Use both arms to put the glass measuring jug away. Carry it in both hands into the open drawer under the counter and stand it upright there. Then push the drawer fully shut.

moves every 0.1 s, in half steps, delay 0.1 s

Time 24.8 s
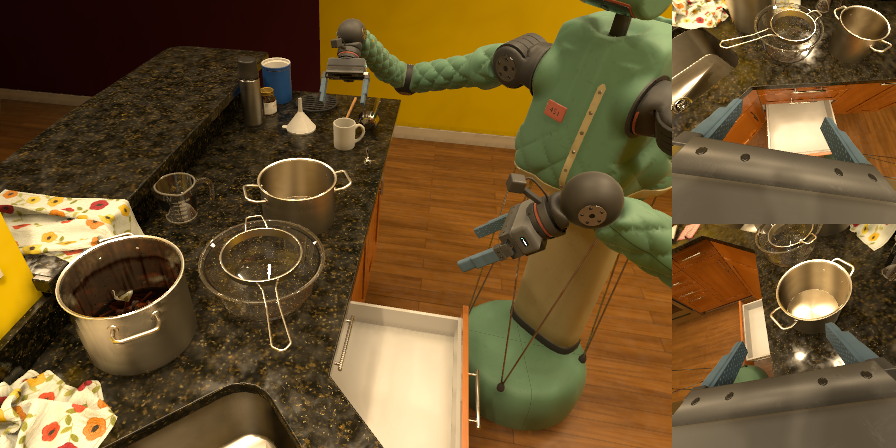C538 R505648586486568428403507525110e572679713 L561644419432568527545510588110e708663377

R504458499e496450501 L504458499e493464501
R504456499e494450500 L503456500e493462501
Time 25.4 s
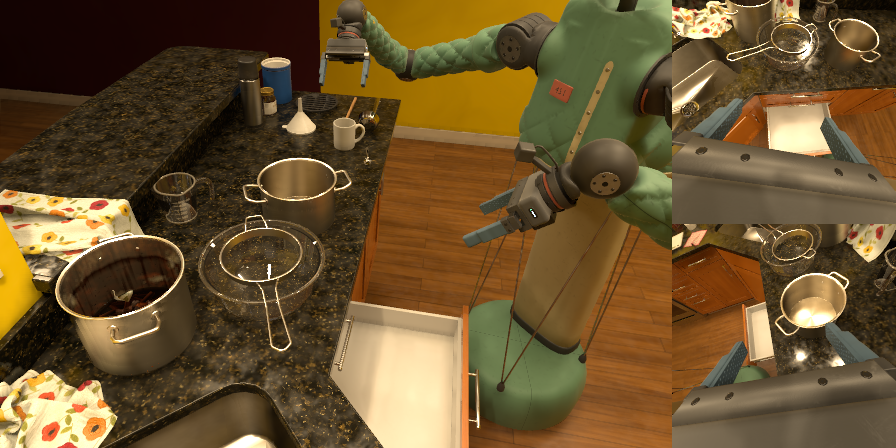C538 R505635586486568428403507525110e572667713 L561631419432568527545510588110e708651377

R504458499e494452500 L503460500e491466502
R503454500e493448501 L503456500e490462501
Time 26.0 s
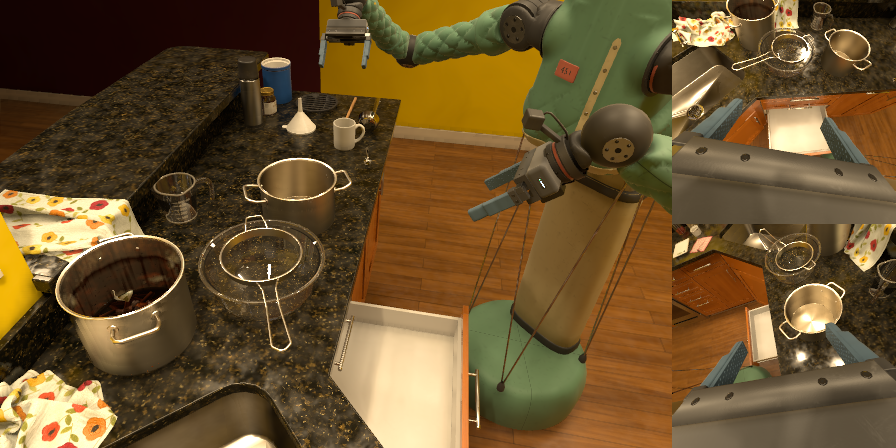C538 R506622585486568428403507525110e573654713 L561618419432568527545510588110e708638377

R503456500e493450501 L504456499e490464501
R503456500e493450501 L504458499e490464501
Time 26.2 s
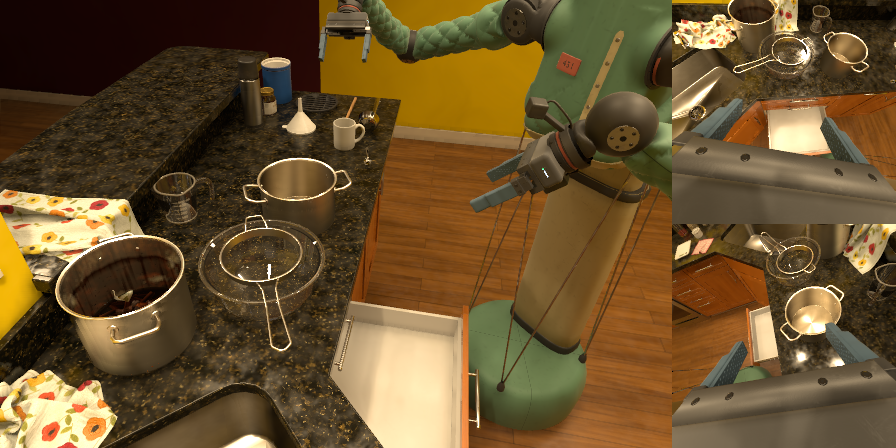C538 R506617585486568428403507525110e573650713 L561613419432568527545510588110e708633377

R504460499e494452500 L503462500e491468502
R504466499e497456500 L503468500e494466502
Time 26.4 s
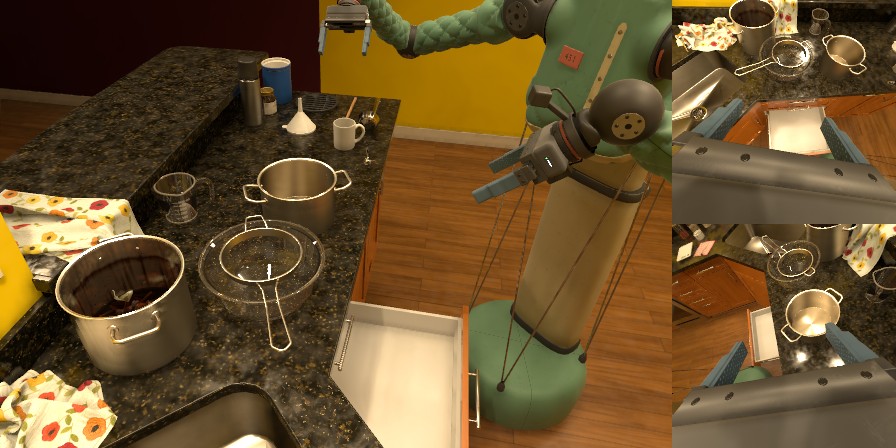C538 R505613586486568428403507525110e573645713 L561609419432568527545510588110e708629377

R506474500e497464500 L504474499e494474502
R506486500e496478501 Le494492502
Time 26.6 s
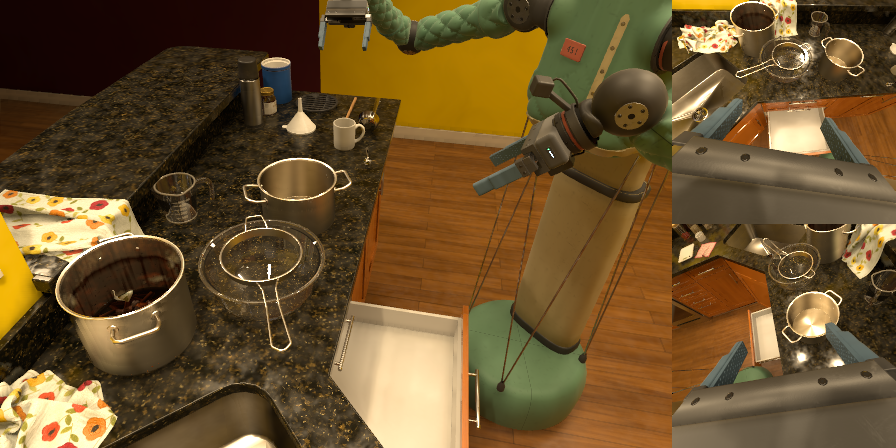C538 R505610585486568428403507525110e573642713 L561606419432568527545510588110e709625377

hold
hold
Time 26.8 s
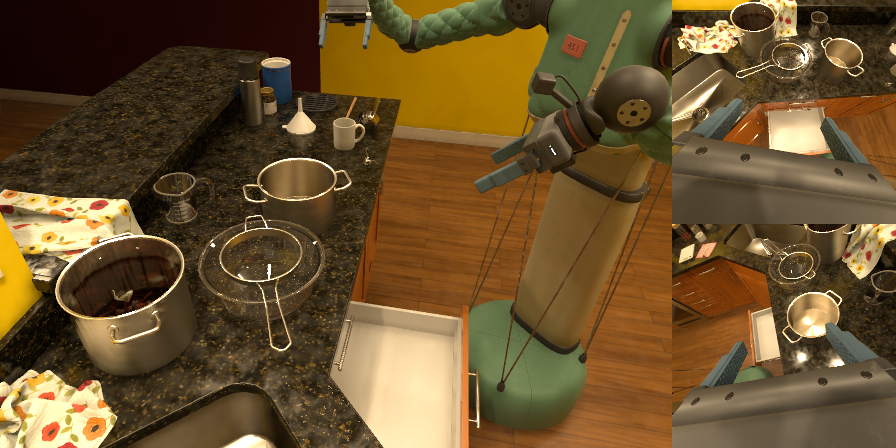C538 R506609586486568428403507525110e574640713 L561605419432568527545510588110e709623377

R492498497 L495500512
R482502492 L487506530501502501500
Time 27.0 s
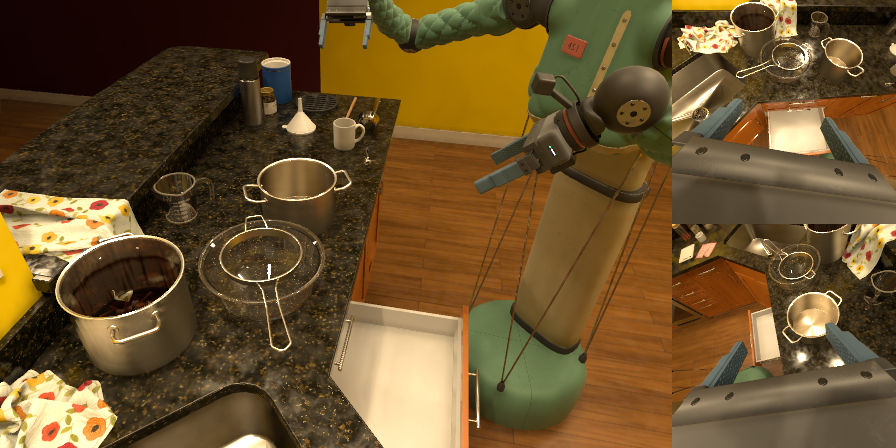C538 R505609585486568428403507525110e573640713 L561605419432568527545510589110e709623377

R470506487 L478516551501504501500
R460510485500502503500 L472522565503504500500
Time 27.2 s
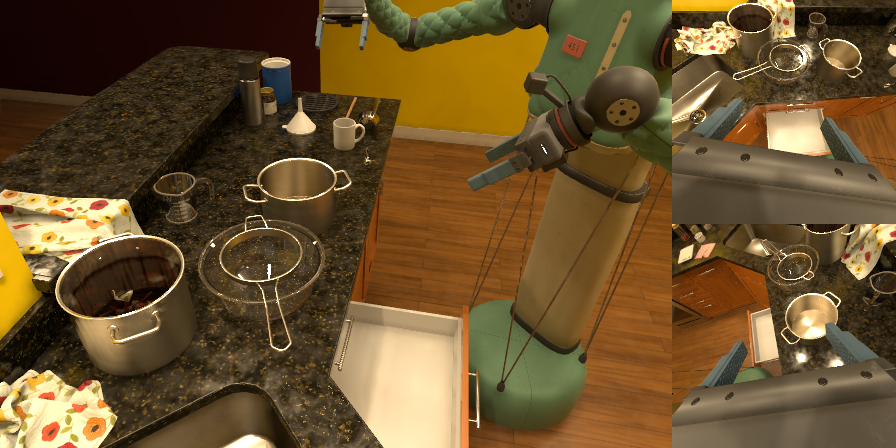C538 R503610584486568428403507525110e572639713 L559607423432568528546510588110e707624378

R449512481 L465526581503506500500
R445514477500502503500 L462528590503508500500
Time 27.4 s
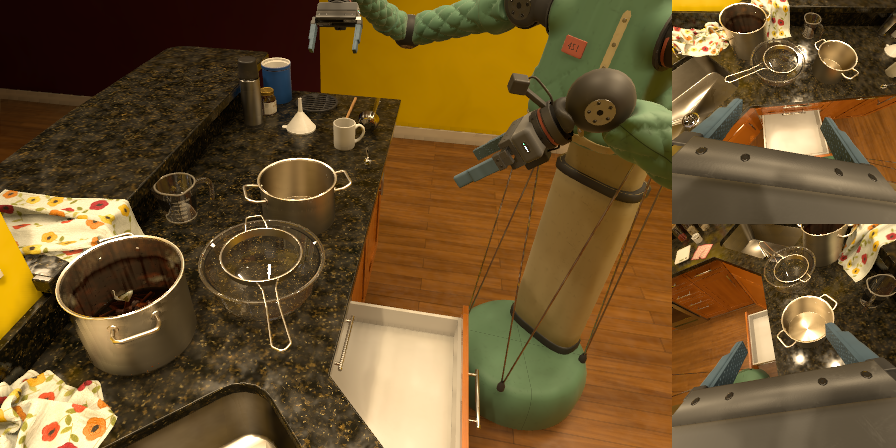C538 R497612582485567428403506525110e570636713 L555610430432567530548509587110e702627379

R441514475500502503500 L462532595503508500500
R442516477500504503496 L460530594504508502496
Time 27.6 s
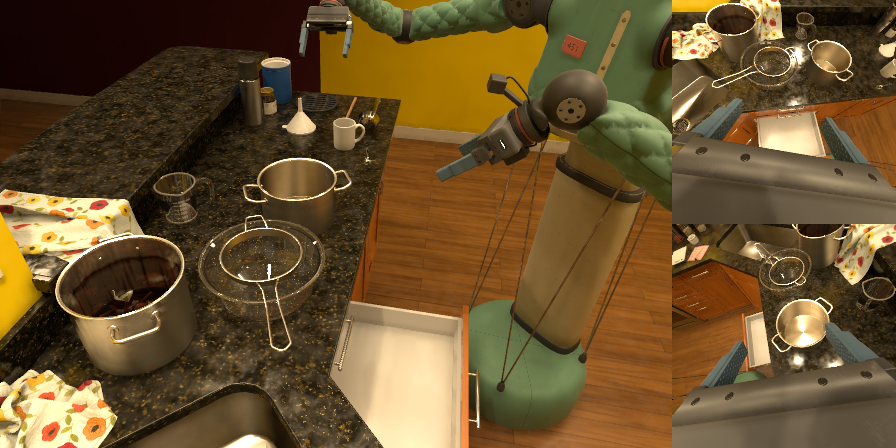C538 R491614580484567428403505526110e567632713 L550613441433567533550508586110e694631380

R443516478500504503500 L460530594504510502500
R443516478500504503492 L462530595504510502492
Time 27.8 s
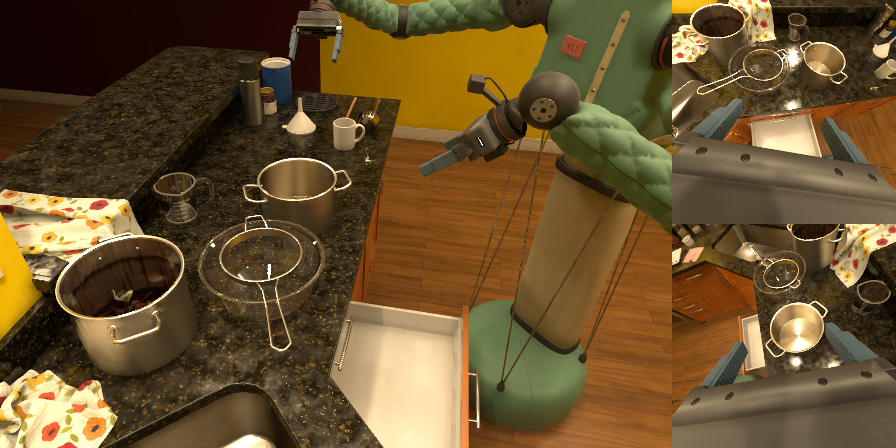C538 R484616577483567428404505527110e563627712 L545617451434566536553507584106e687635383

R443518478500504503500 L463530594504510502500
R443518478498504504496 L463532594506510500496
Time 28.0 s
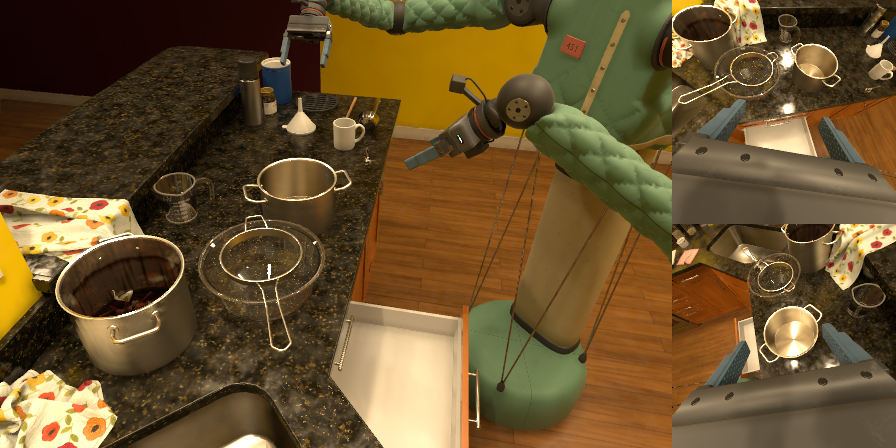C538 R477618575482567428404504528102e559623711 L541621461435566539556506583102e679639386

R443520478 L462532595506512500500
R442522479500504506495 L462530595506512500495
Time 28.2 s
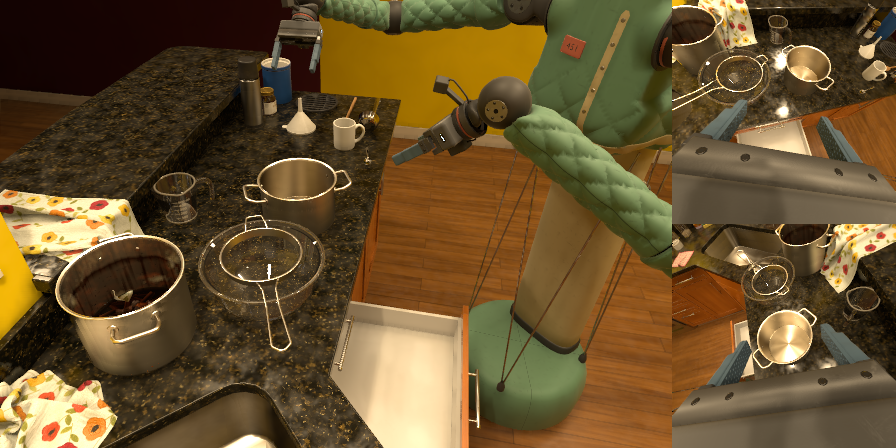C538 R470621572480567428404503529098e556623708 L536624471437565543559505580098e671643390

R442524479 L463530597506512500500
R445524480500504503496 L463530597506512500496
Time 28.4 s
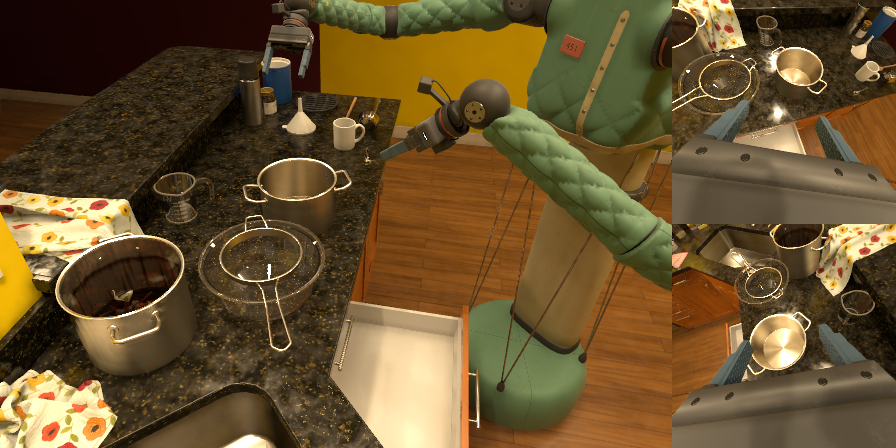C538 R464624570478567429405502530093e553625704 L531628482439564547563503578093e663646394

R445526480498504504500 L464532596504512502500
R445528480500504506495 L464530598504512502495
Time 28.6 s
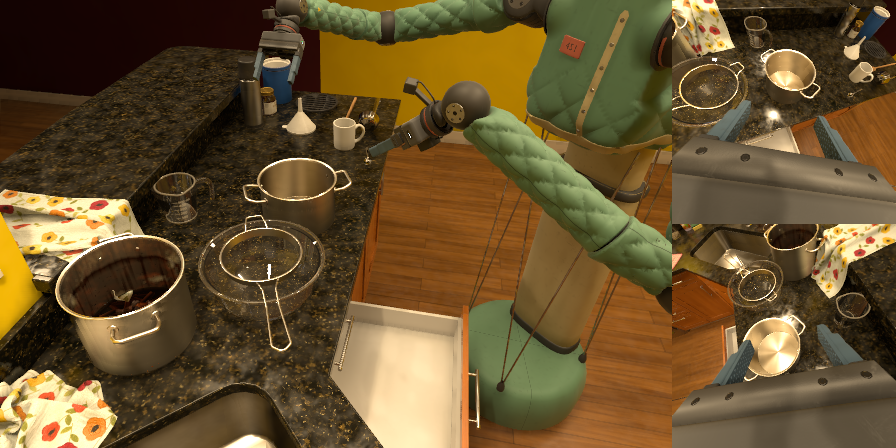C538 R457627568477566429405501531089e549629700 L527632492442563551567502575089e656650399

R446528481500504506500 L464530596504512499500
R446530484498504504495e474548440 L464530596504512499495
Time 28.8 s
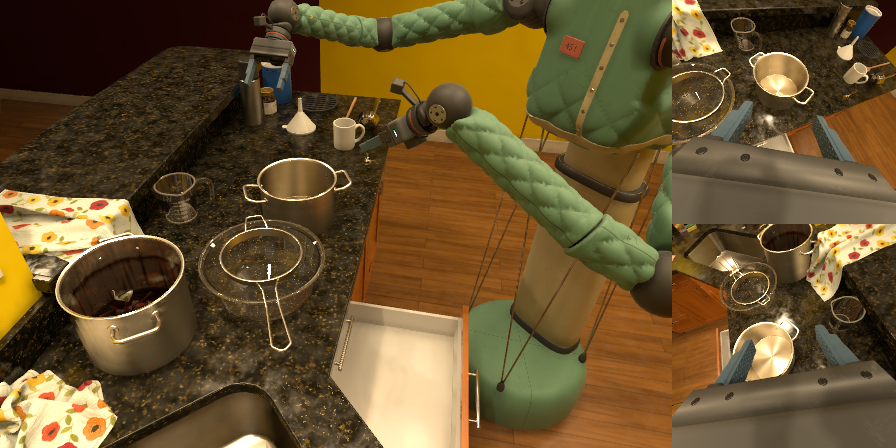C538 R451631566475566429405499532084e547633695 L523636503444563554570501572084e649653405

R444534485498506504500 L464532596504512499500
R447536485498506504494 L466532594504510499494
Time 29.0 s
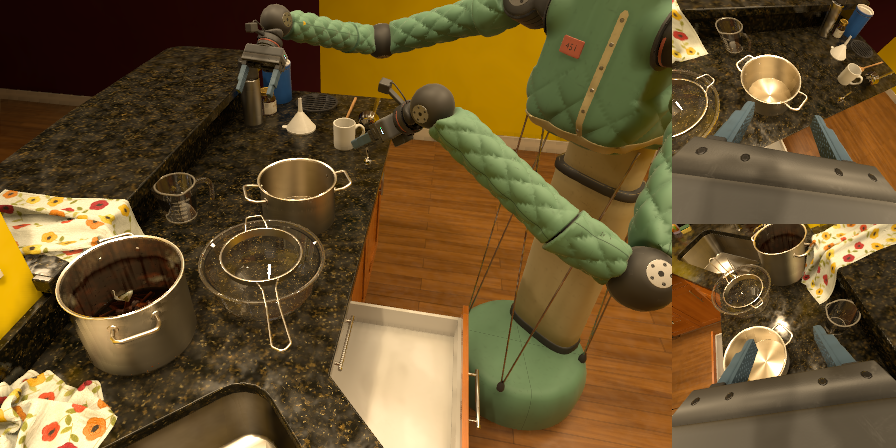C538 R444635564474565429406499534079e545637690 L518639513447562558573499568079e642656411

R447536485500504506500 L466530594504510499500
R448540487500504506494 L467532596504510499494
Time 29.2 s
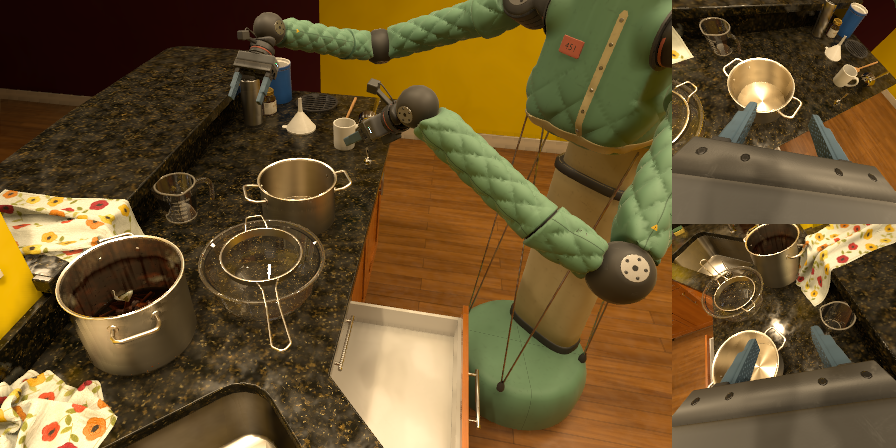C538 R438639563471564429407498535073e543640686 L514643523450562561576497565073e636658417

R447544488497504505500 L466532597504510499500
R448546490497504505494 L467532596504510499494
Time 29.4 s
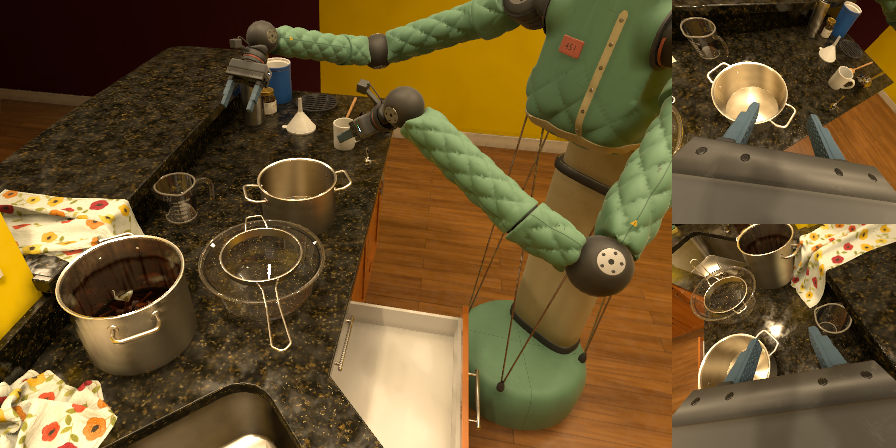C538 R432644561469564429407496536067e541643682 L510647534452561563578496562067e629660424

R448550490498504504500 L467534599504510499500
R448550490500506506492 L467534596503510497492
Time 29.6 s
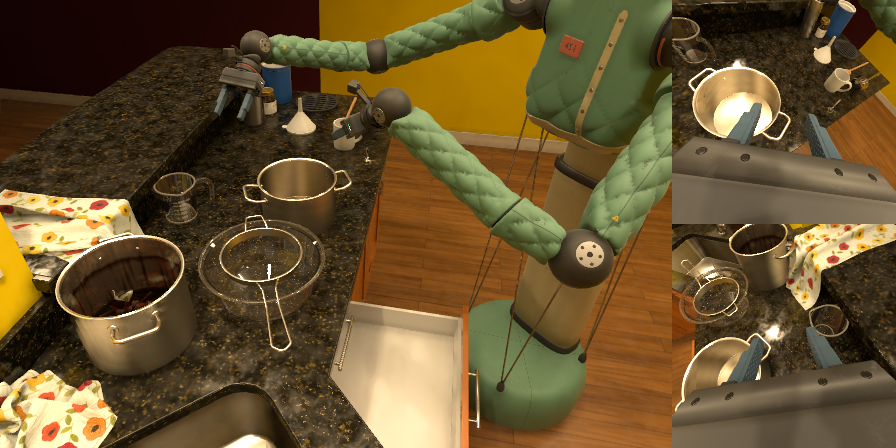C538 R426650560468562429407495537061e540646678 L506651544456560566580494559061e624662431

R451550490500506506500 L469534592501508499500
R451552487498504504491 L469536594501508499491
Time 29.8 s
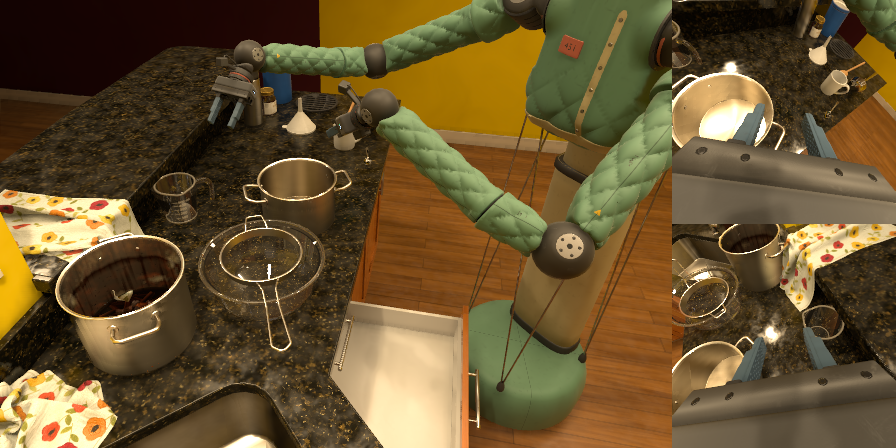C538 R420656559465562429408494539053e539648673 L502655554459560568582493556053e619663438

R451554484498504504500 L467538596503508500500
R452554481498504504494 L466538591503506500494
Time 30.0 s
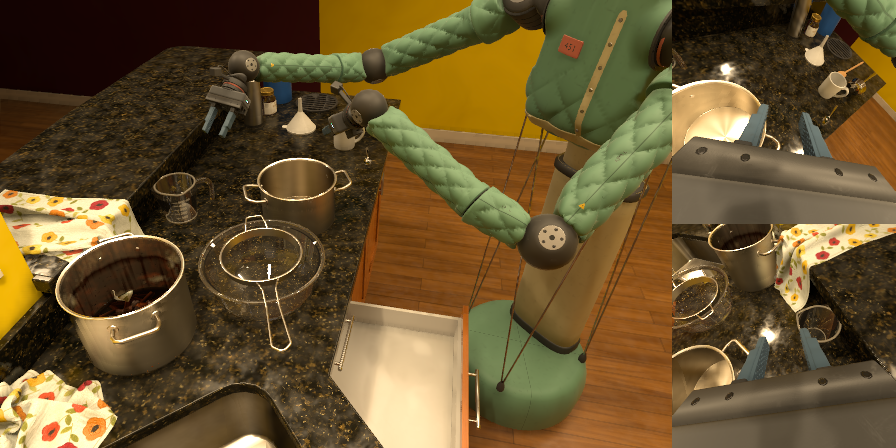C538 R414662558464561429409493540044e538651669 L498659565461560570584492554044e614663446

R455556479498504504500e483532424 L468540587501506499500
R458556476498504504500 L468542584501506499500
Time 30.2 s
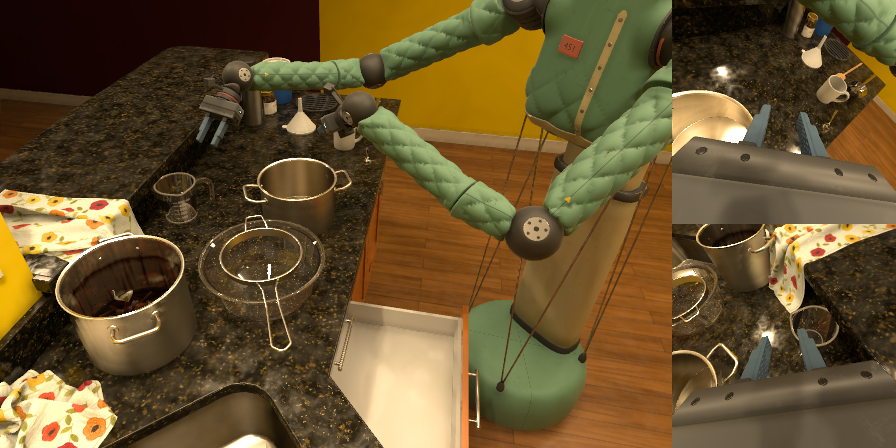C538 R409668556463560429409492541038e537653664 L494664574463559571585491551038e609664454

R465552475 L472540571
R473544476 L478538557
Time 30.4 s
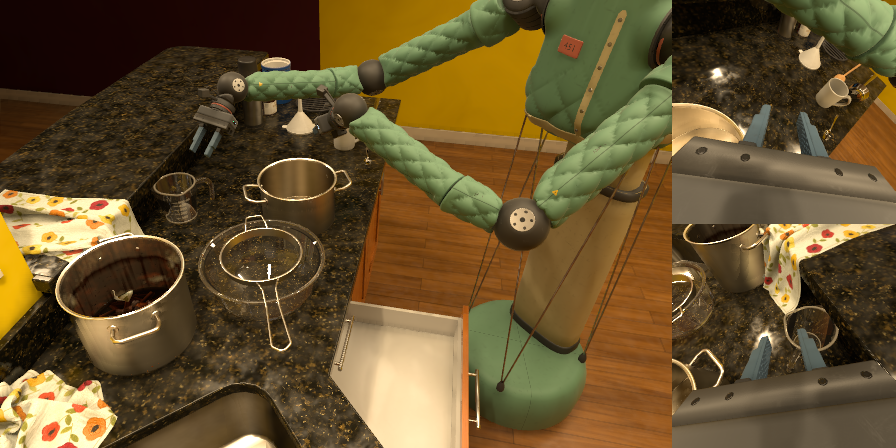C538 R404675553461559429410491542038e536656657 L490669583465559573586490549038e605664462

R483528478500500503500 L486528536
R493518483 L491518524
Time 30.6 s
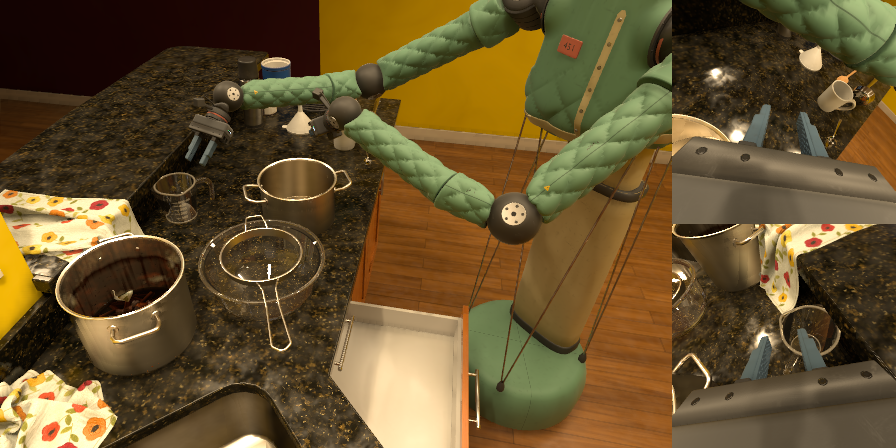C538 R401679550461559429410491542038e534658652 L487673589465559573586490549038e603665468

R499508490 L498508510
hold
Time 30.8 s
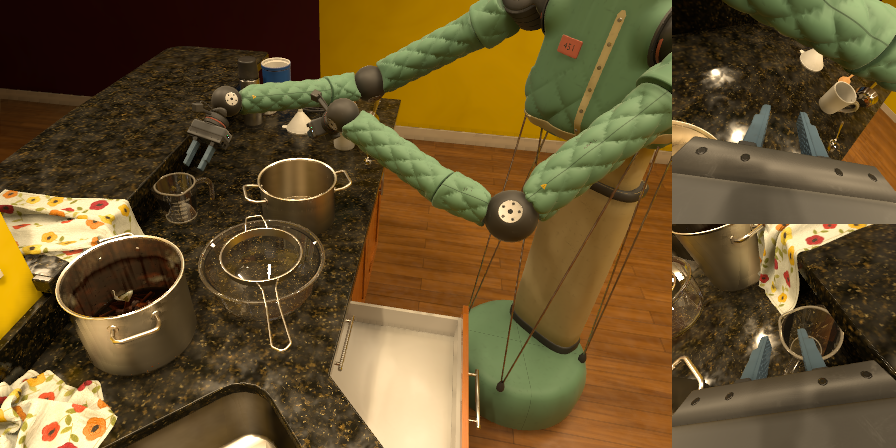C538 R400682549461558429410491542038e534659649 L486675591465559573586491549038e603665471

hold
hold
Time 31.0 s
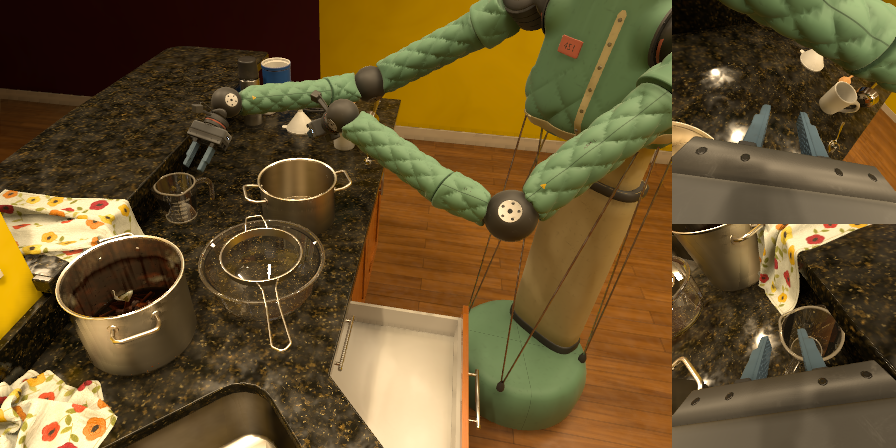C538 R400682548461558429410490542038e534659649 L486676591465559573586491550038e603666472

hold
R503494500
R506492500 L506494500
R506490500 L507492499
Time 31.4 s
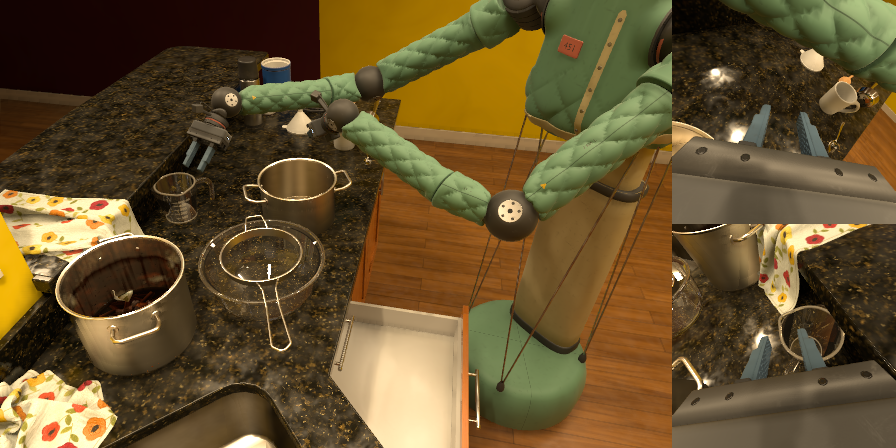C538 R400682549461558429410491542038e534659649 L486676591465559573586491550038e603666472

hold
hold
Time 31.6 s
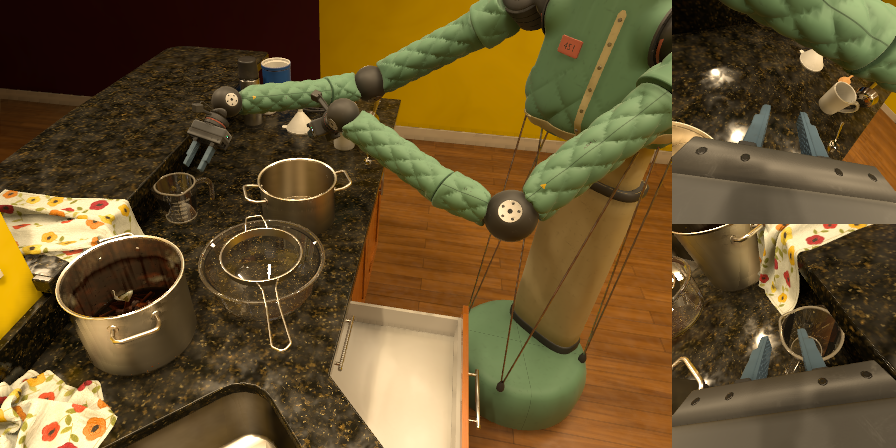C538 R400681549461558429410490542038e534659649 L487675591465559573586491550038e603665472

hold
R501508492500498500500
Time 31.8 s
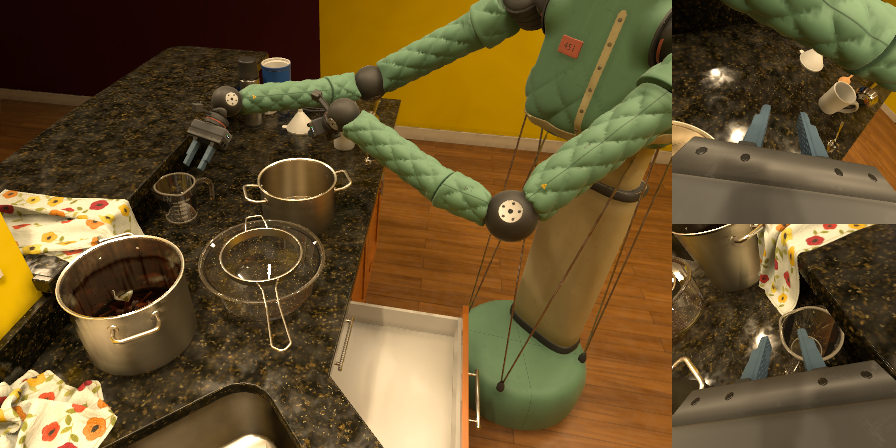C538 R400681549461558429410490542038e534659649 L487675591465559573586491550038e603665471

R497524481500492500500
R495538470503488500500
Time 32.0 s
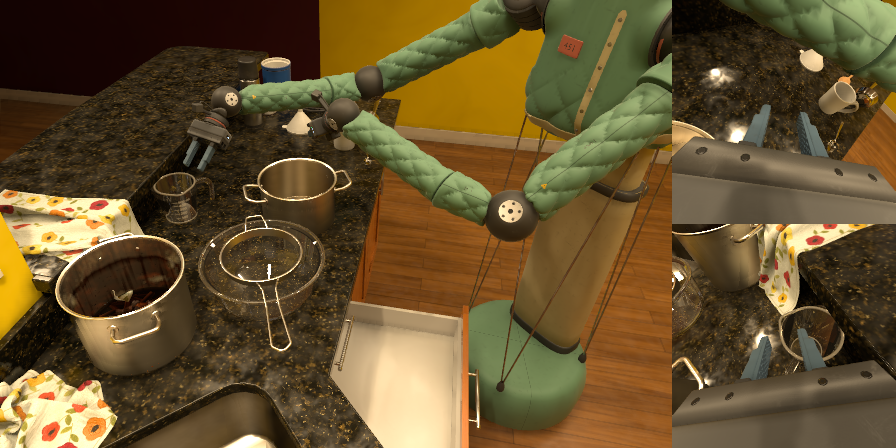C538 R400682548461558429410491542038e533659648 L487675591465559573586491550038e603665471

R494544466503486500500
R495540470
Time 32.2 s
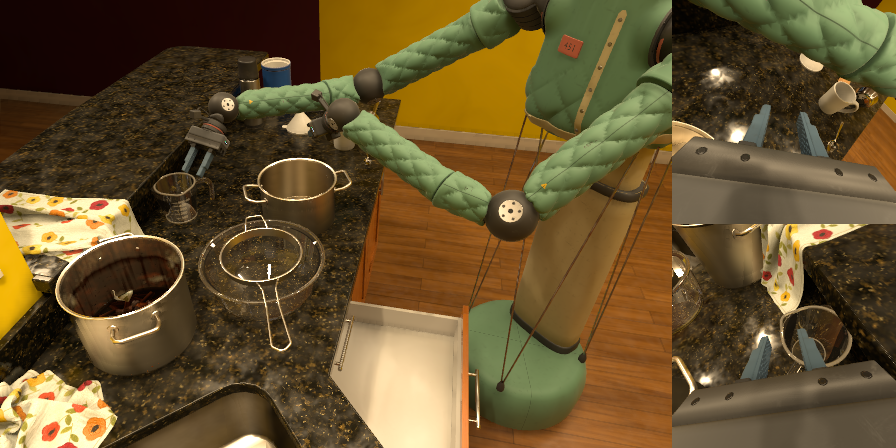C538 R399687545464559427408490537038e532659644 L487675591465559572586491550038e603665472

R496532477500496500500
R498526486
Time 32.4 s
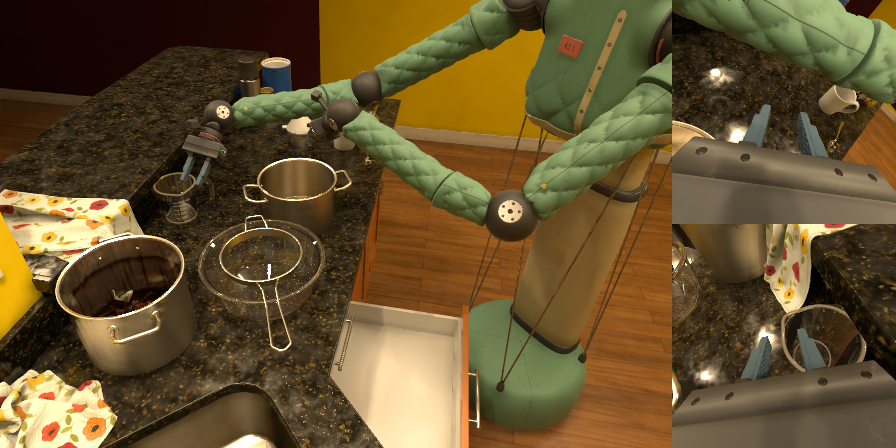C538 R398693541467559426406490534038e531660637 L487675591465559573586491550038e603665472

R499518490
R502508496
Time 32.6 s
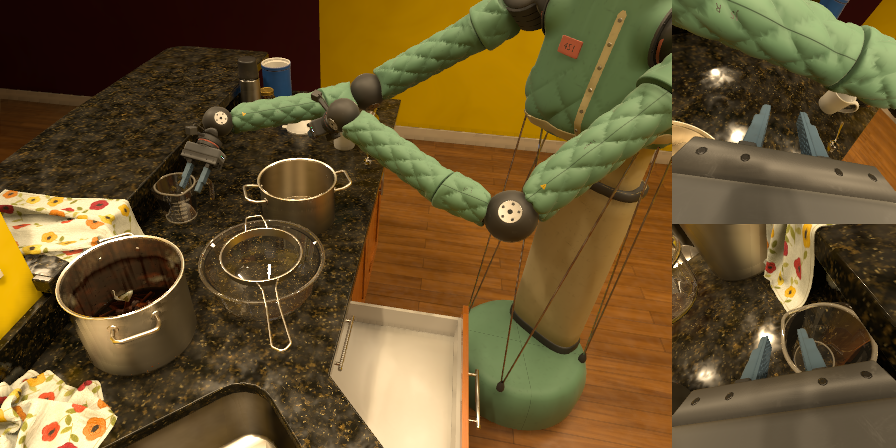C538 R397695540468559426406491533038e531660636 L487675591465559573586491550038e603665472

hold
hold
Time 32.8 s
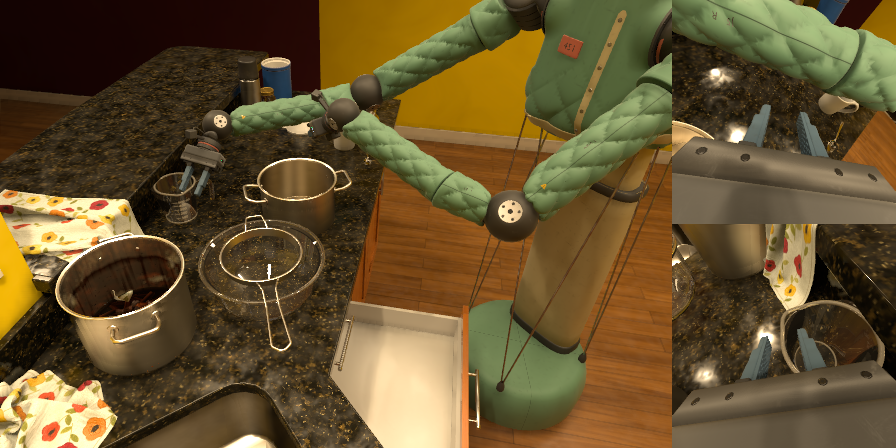C538 R397697539468559426406491533038e531661635 L487675591465559573586491550038e603665472

R504494499500500500462
hold
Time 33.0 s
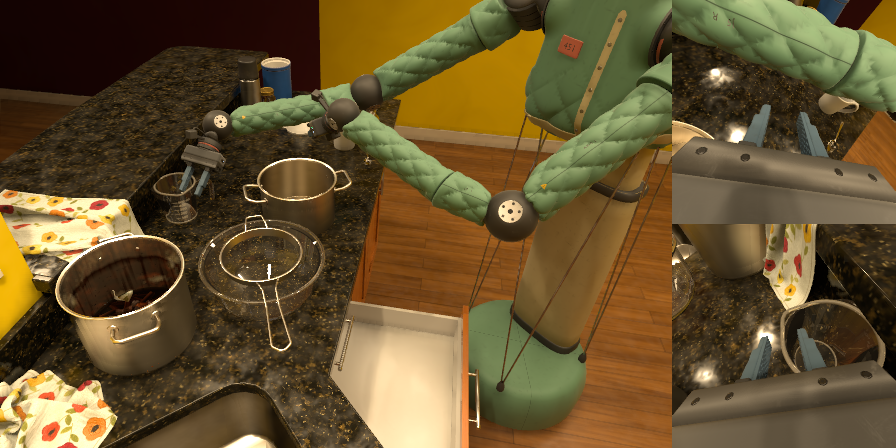C538 R397697539468559426406491533038e531661635 L487675591465559573586491550038e603665472

hold
R503494500
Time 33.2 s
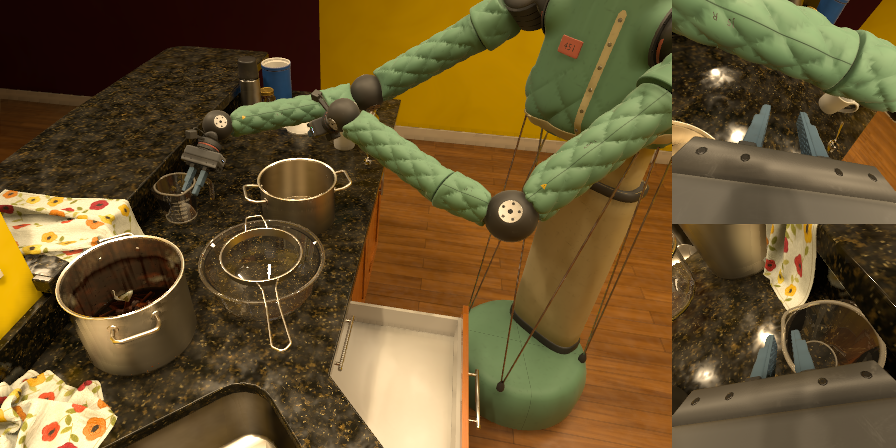C538 R397697539468559426406491533011e531661635 L487675591465559573586491550038e603665472

hold
hold
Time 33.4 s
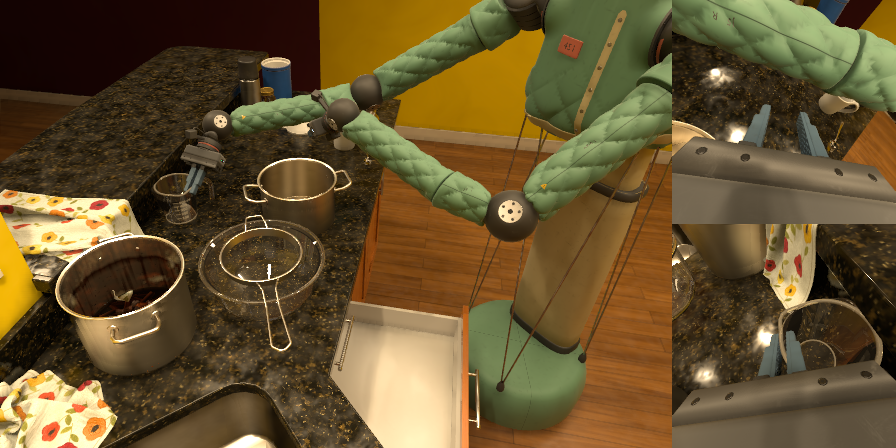C538 R397697539468559426406491533008e530660635 L487675591465559573586491550038e603665472

hold
R510496505
R522496515
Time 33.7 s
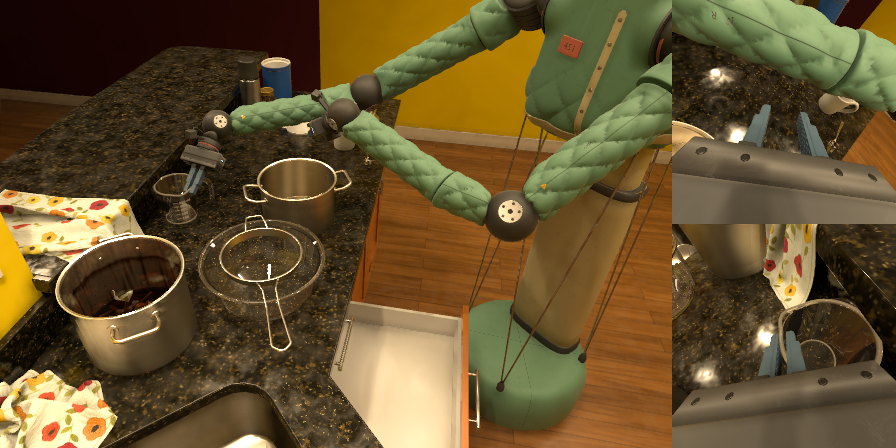C538 R397697539468559426406491533008e530660634 L487675591465559573586491550038e603665472

R536498532
R550498544
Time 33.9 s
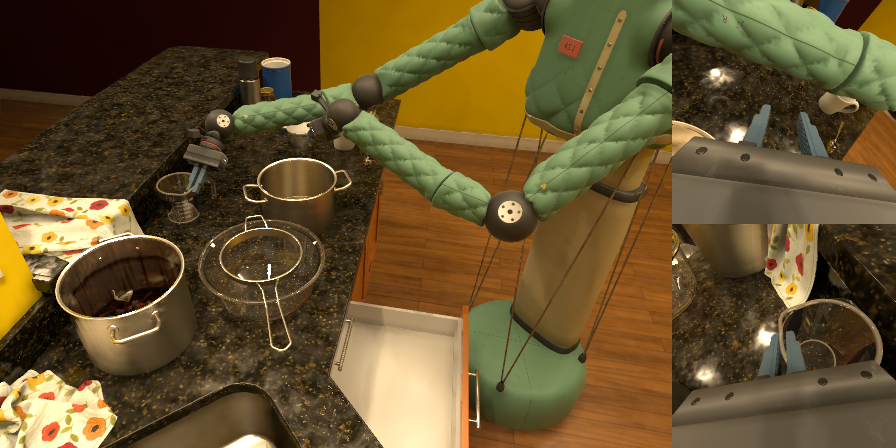C538 R400697541468559426406490533008e532661637 L487675591465559573586491550038e603665472

R562496555
R573496564
